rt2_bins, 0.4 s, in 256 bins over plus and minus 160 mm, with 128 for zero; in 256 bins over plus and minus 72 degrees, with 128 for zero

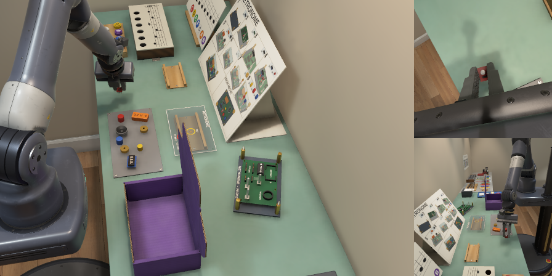R 290 500 54, 8 38 -92, 98 -21 0, 17. Base. Camera 290 -728 1054, 16 68 -71, 98 -21 3

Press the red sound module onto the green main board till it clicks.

0 188 95 150 128 128 99 255 128 128 128
